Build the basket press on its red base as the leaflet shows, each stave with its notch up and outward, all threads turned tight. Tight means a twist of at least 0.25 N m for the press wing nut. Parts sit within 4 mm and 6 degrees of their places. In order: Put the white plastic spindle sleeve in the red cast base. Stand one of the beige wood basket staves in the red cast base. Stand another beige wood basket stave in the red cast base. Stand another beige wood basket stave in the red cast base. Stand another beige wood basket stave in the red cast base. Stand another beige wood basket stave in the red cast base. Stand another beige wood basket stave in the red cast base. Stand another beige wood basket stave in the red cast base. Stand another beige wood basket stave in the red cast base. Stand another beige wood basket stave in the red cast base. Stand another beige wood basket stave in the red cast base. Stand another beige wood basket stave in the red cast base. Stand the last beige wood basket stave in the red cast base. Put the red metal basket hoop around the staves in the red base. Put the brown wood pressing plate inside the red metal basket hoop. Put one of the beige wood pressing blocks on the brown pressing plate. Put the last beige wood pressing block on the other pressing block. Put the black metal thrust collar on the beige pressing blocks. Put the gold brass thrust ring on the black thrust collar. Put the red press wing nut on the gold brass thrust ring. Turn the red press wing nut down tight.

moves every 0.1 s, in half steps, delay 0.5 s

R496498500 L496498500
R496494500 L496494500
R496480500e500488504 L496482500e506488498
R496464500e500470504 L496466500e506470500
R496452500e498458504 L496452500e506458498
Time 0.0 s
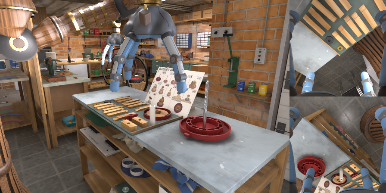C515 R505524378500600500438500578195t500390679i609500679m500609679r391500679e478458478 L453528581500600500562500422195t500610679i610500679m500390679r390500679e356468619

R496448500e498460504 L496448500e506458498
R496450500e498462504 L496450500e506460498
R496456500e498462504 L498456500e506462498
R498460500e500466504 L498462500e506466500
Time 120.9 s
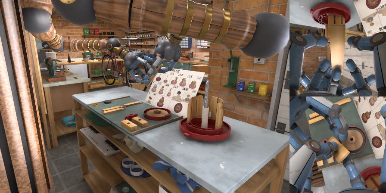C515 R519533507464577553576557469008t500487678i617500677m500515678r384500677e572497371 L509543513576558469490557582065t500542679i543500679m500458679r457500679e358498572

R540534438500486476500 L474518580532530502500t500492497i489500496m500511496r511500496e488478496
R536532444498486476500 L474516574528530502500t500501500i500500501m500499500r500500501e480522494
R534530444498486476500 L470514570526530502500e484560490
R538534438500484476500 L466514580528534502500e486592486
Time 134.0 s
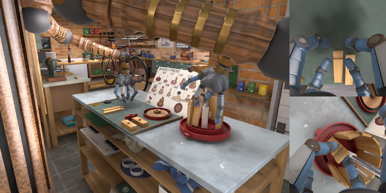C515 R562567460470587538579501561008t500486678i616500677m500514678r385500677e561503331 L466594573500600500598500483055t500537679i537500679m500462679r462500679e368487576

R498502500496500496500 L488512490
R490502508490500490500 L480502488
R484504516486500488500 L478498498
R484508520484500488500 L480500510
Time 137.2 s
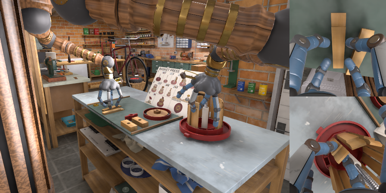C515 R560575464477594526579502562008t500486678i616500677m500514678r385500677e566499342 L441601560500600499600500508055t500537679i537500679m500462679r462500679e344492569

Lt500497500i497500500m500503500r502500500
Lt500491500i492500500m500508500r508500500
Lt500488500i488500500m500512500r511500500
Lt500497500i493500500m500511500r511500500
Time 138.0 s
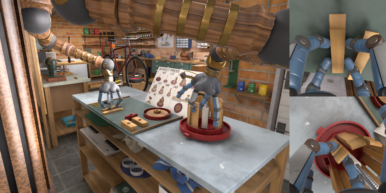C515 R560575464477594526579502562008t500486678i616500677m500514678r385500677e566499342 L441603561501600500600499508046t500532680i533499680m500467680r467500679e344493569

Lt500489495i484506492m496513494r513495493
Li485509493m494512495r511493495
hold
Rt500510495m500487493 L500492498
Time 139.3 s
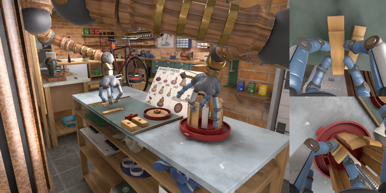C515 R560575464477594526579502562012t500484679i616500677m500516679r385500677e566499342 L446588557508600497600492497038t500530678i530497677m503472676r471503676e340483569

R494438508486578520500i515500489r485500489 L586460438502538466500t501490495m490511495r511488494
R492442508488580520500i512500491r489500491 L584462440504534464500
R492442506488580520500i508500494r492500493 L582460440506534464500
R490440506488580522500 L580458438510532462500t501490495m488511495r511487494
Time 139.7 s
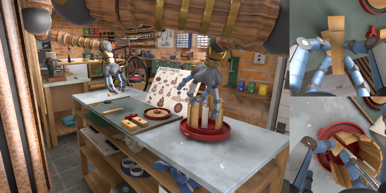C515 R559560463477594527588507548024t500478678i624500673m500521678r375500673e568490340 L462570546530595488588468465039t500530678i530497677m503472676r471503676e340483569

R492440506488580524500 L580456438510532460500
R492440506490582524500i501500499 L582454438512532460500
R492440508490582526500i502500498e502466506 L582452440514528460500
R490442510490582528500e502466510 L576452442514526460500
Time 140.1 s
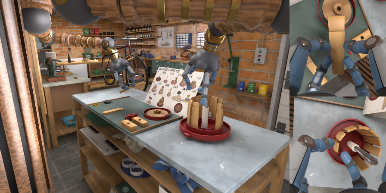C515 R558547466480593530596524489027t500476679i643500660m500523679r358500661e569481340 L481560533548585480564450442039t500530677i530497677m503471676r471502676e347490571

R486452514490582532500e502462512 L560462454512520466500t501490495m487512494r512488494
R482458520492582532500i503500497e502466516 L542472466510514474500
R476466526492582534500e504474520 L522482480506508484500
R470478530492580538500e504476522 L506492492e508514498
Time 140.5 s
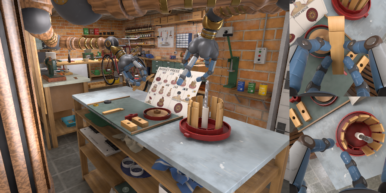C515 R556533467484593533565535433027t500476679i644500659m500523679r355500658e569471340 L500550519565571473532442425039t500529677i530497677m503471677r471502676e357498572

R468486536492580542500
R464494542490580544500
R462496544490578546500
R460500544488576548500
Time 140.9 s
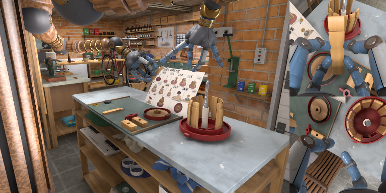C515 R553523472483592536503537407027t500476679i644500660m500523679r355500658e569463342 L513542510574559468509445417039t500529677i530497677m503471677r471502676e364503572

R462500544486576550500
R460498546484578554500 Lt501490495
R460498546482578556500 Lt501490495
R458500546480576558500 Lt501490495
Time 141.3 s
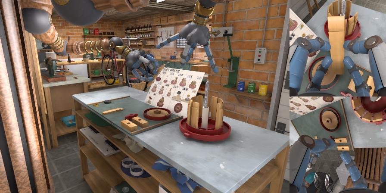C515 R545521482477588542432516429027t500476679i644500660m500523679r355500658e570458348 L513541510575558468508445417039t500529677i530497677m503471677r471502676e364505572

R460500544478574556500 Lt501490495
R468498538482560546500e502488536 Lt501490495
R476498526488542532500e502496526 Lt501490495
R486498510494522516500 Lt502490495
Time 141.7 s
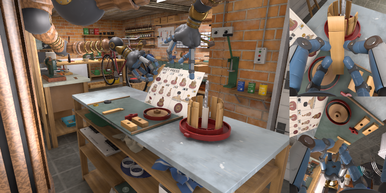C515 R536521493469583547405475480027t500476679i644500660m500523679r354500658e571454356 L513542510575558468508444417039t500529677i530497677m503471677r471502676e364505572

R494498500 Lt502490495
Lt502490495
R500498498500500500500 Lt502490495
Lt502490495
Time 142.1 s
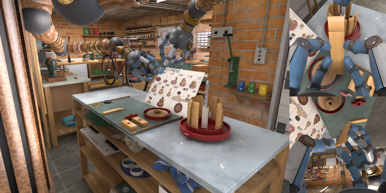C515 R529521502463578551422444528027t500476679i644500660m500523679r354500658e572450363 L513542510575558468508444417039t500529677i530497677m503471677r471502676e364505572

R498502498 Lt502490495
R492510502502500500500 Lt502490495
R486518504502502502500 Lt502490495
R478534508502502502500 Lt502490495
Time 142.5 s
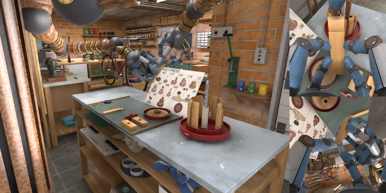C515 R529521502463577552424443531027t500476679i644500660m500523679r354500658e572450364 L513542510575558468508444417039t500529677i530497677m503471677r471502676e364505572

R470546512502502500500t500502500i502500498m500498500 Lt502490495
R472540510t500501499m500498499 Lt502490495
R478528506t500505498i500500499m500493497r504500503 Lt502490495
R488516500t500504500i503500497m500496500r499500500 Lt502490495
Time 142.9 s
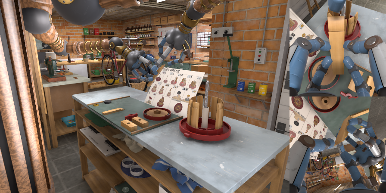C515 R528522503463577552424443531027t500476679i644500660m500523679r354500658e572451365 L513542510575558468508444417039t500529677i530497677m503471677r471502676e364505572

Rt500503501 Lt502490495
R498498496t500502502m500499502 Lt502490495
Rt500504501m500497501 Lt502490495
Rt500505500m500496500 Lt502490495
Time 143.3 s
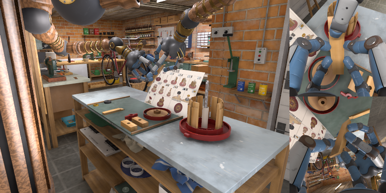C515 R523531506463576553425442531025t500478678i643500661m500522678r355500658e572452370 L513542510575558468508444417039t500529677i530497677m503471677r471502676e364505572

Rt500506500m500495500 Lt502490495
Rt500502499m500497499 Lt502490495
Rt500506496i502500498m500490494r504500504 Lt502490495
Rt500511492i498500502m500483489r507500506 Lt502490495
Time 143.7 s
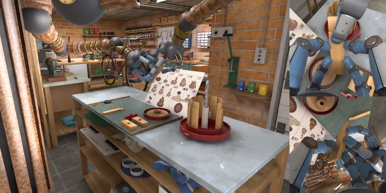C515 R522532506463576553425442531017t500482679i642500661m500518679r354500657e572452370 L513542510575558468508444417039t500529677i530497677m503471677r471502676e364505572

Rt500513492i494500505m500482488r507500506 Lt501492497i488505495m496509496r509496496
Ri493500506r508500506 Lt500497499i496503499m497503499r503497499
Ri492500506r508500506 Lt500501500i501500500m500499500r499500500
Rm500483490r508500506 Lt500501500m499498500r498499500
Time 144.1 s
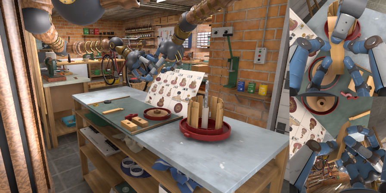C515 R522532506463576553425442531011t500485680i642500661m500516680r354500657e572452370 L513542510575558468508444417039t500529677i530497677m503471677r471502676e364505572

Ri495500503r508500505 Lt500502500i502501500m499498500r498499500
Rr508500505 Lt500502500i502501500m499497500r497499500
Rr508500505 Lt500506500i506502500m498494501r493498501
Ri495500503r508500505 Lt500511500i511503500m497489501r489497501
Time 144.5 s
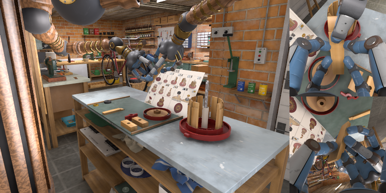C515 R522532506463576553425442531008t500486678i635500667m500514678r362500664e572452370 L513541510575558468508444417039t500530678i530496678m504471677r471503677e364505572

Ri494500504r508500504 Li509503501r491498502
Lt500506501m498494501
Lt500501501m499497501r498499501
Ri499500500r504500502
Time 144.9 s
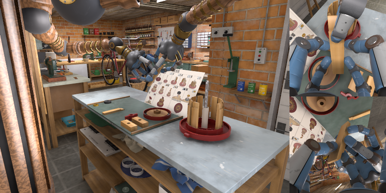C515 R522532506463576553425442531008t500486678i629500671m500514678r372500671e572452370 L513542510575558468508444417045t500533678i533496678m504468677r468503677e364505572

R504498492500498500500i501500499 L492498500t500498500i498501500m500501500r502499500
R530498464502484492500 L466492512498496506500t500495500i496501500m500504500r504500500
R558496430504468484500i498500501 L438494526496492516500
R568490404504456478500e498552420 L422530536490482532500t500497499i496500499m500505499r505500499
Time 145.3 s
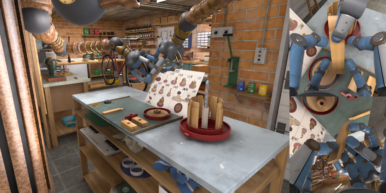C515 R522532506463576553425442531008t500486678i624500674m500514678r381500676e572452370 L513542510575558468508444417065t500543678i542499678m501458678r458501679e364505572

R568490392506446474500 L414570542486470546500t500499500i499500500m500501500r501500500
R570494392506440476500 L410584546486464552500t500497499i496500499m500504499r504500499
R570498396506438478500 L408584550488462554500t500493498i491500497m500509497r509500497
R568512404508440480500 L404582554490458552500t500499500i499500500m500501500r501500500
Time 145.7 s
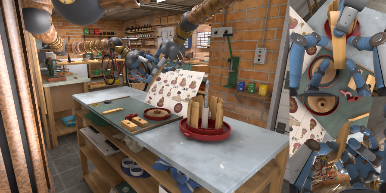C515 R526532501462578551420445524008t500486678i624500674m500514678r384500677e573456362 L508541512574560469512444418061t500540679i540500679m500460679r460500679e357500572

R568530410510440480500 L400580554494456552500t500502501i502500501m500497501r497500501
R566552418512440482500 L400578552498454550500
R566570428514442484500 L402580550502454550500
R564584438516444484500 L406584550506452548500
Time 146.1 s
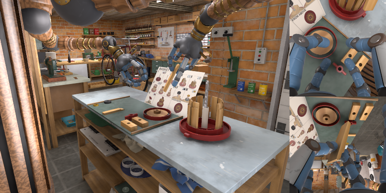C515 R542531477459582539409461486008t500486678i621500675m500514678r384500677e570465344 L489556522557579477547446431054t500537678i537500678m500463678r464500678e349494570

R560588454516444484500 L412586548508452544500
R550586484516448486500 L428572538508460536500
R536578512514454488500 L448552528508472528500
R520562526510466490500 L470526514506484516500
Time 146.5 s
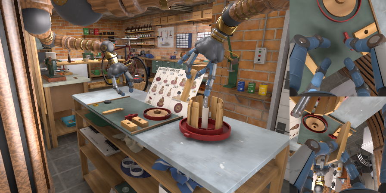C515 R557540458456585528421477444008t500486678i621500675m500514678r384500677e568476335 L466574534531594488583467456055t500537679i537500678m500463678r463500678e346490570

R510542526508478492500
R504520514504488494500 L496500498
hold
hold
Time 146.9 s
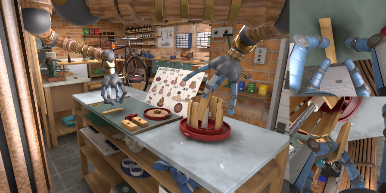C515 R570560452454586521452495413008t500486678i621500675m500514678r384500677e568489339 L448592545503600499599497487055t500537679i537500678m500462678r463500678e349491571

hold
R500498500502500498500 L500516498
R498498502 L500534498502500500500
R498502500502500500500 L500538498
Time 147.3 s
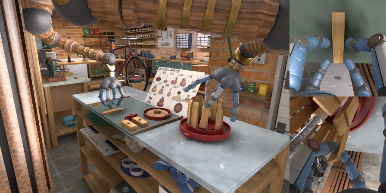C515 R572566456455587519462500408008t500486678i621500675m500514678r384500677e569492344 L446594545500600500599500489055t500537679i537500678m500462678r463500678e350491572

R498508500 L500532500
R498512498 L498524498
R500510498 L498516498t500498500i498500500m500502500r502500500
R504506496 L498508498t500492500i493500500m500507500r508500500
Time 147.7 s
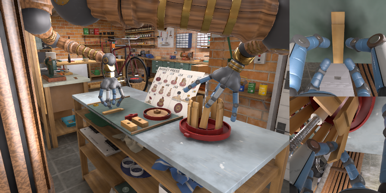C515 R572566456456588519461501408008t500486678i621500675m500514678r384500677e569492344 L446596545500600500599500489055t500537679i537500678m500462678r463500678e351493571

R504502496500500498500 Lt500488500i489500500m500511500r511500500
R496502500498500492500 Li489500500m500511500r511500500
R486502504496500488500 Lt500499498i496501498m499503498r502500498
R478504508492500484500 Lt500494495i489502493m499510494r508499494
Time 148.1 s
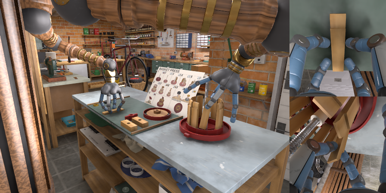C515 R572568456455587520462501408008t500486678i621500675m500514678r384500677e568494344 L446603545500600501599500489055t500537679i537500678m500462678r463500678e352497571

R474508510492502482500 Lt500489492i482502489m499517490r515498490
R480512508496500486500 Lr516497492
R488514502498500494500 Li485505493m496513494r514496494
R494514498 Li488509494m494510495r512494495
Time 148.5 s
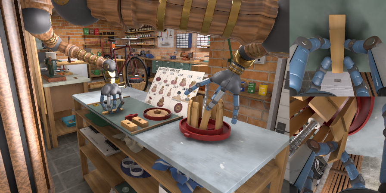C515 R572569456459589519461502408008t500486678i621500675m500514678r384500677e569492344 L447603545500600501599500489044t500531681i533499681m501467680r469501680e352497571

R498512498 Lt500491496i488511495m492510496r511493495
R498508498 Lr511492495
Li488512495m491510496
hold
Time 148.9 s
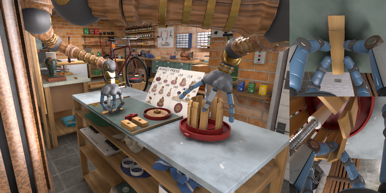C515 R568573458469594514461501408008t500486678i621500675m500514678r384500677e570489346 L446604545500600501599500489038t500530677i529495676m505472676r472503676e352497571

Li487513494m490510495r511491495
Rt500509495i499500500m500487493 L500492500
Rt500503499m500495498 L504464498498502498500i487514493m489510495r511490494
Rt500499500i501500500m500501500 L512434492496506490500
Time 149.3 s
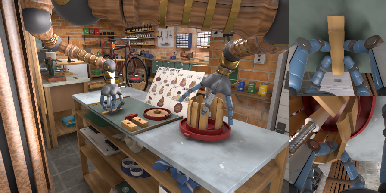C515 R568575458468594515461501408008t500486678i621500675m500514678r384500677e570490346 L446604545500600501599500489038t500530677i529496677m504472676r472503676e352497571

Rt500499500i501500500m500501500 L538424476490520470500e456486486
R498494498t500498499m500502499e500506506 L564426460486534452500m489509495r512489494
R498470498t500498499m500502499 L578426454486540442500
R498438498t500494500i504500497m500506500r494500497 L582422454490540440500m488509496r512488495
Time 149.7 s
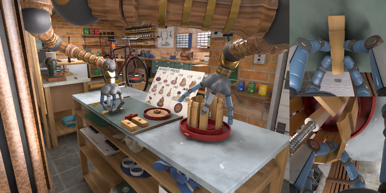C515 R568575458468594515461501408009t500486679i620500675m500515678r384500677e570490346 L447598545502600500599498488038t500530677i529496677m504472676r472503676e351495571

R498400496t500493501i513500492m500507501r483500491 L584420454496540444500
R496376496500498500500i519500488r483500490 L586420450502538448500
R492366502506492500500i518500487r484500490 L590424448508536456500t501490495m488511494r512487494
R484370512514482500500i510500492r487500490 L594428448514534462500
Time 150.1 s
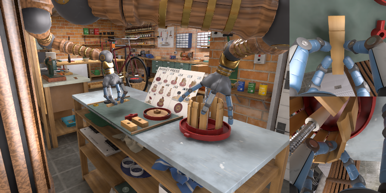C515 R568572457468594515461501408014t500483678i621500675m500517678r384500677e570490346 L460584538530595488590468469038t500530677i529496676m504472676r472503676e340494567

R472378528528466496500i505500496r487500490 L596430448516534464500
R460388544540450494500i507500494e502510506 L594430446518532464500
R444408560550438488500i508500493 L590428446520530464500
R434432572556430482500i505500496r498500498 L586430448520528464500
